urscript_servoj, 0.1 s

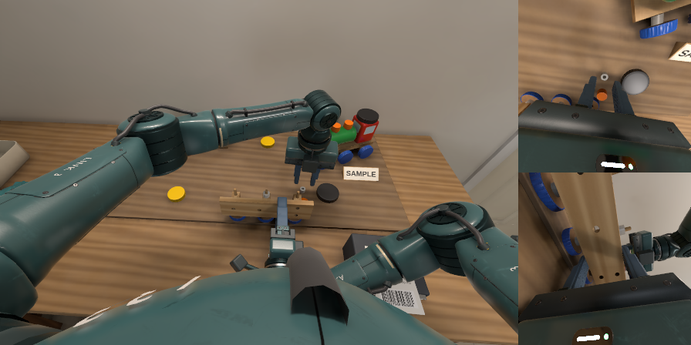R joints 59 5 -129 102 -34 -110 29, 403 16 61, 99 11 1, -1 0 100, 59. L joints 72 2 -83 64 71 -87 61, 510 -33 58, 1 -1 -100, 0 -100 1, 30. Torso joints 404. Base. Head 10 49. Camera 106 14 529, 65 12 -75, 18 -98 0
servoj([1.0345, 0.0932, -2.2492, 1.7811, -0.5879, -1.9205, 0.5094]) # right
rq_move(118) # right
servoj([1.2561, 0.0346, -1.4454, 1.1084, 1.2358, -1.5211, 1.0600]) # left
rq_move(186) # left
set_torso([0.404])
set_base([0.000, 0.000, 0.0000])
set_head([0.1779, 0.8505])

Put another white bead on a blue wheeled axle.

servoj([1.0344, 0.0934, -2.2491, 1.7813, -0.5888, -1.9209, 0.5103]) # right
rq_move(140) # right
servoj([1.2330, 0.0234, -1.4550, 1.0804, 1.2196, -1.4957, 1.0481]) # left
set_base([0.000, 0.000, 0.0004])
set_head([0.1756, 0.8505])
